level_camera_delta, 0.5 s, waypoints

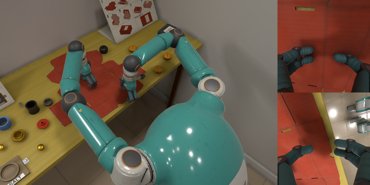R -15 850 676, -8 99 8, 50 11 -86, 44, tips 0 -31 129, 12 30 131, -12 30 131. L -225 881 770, 13 99 -4, -69 11 72, 41, tips 0 29 126, 12 -29 131, -12 -29 131. Base. Camera 883, 4 78 63, 100 -5 0

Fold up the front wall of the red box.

R499507501500500500501t500500500i500500500m500500500 L501514498499500499505t500505507i500499500m500500500 B500500500
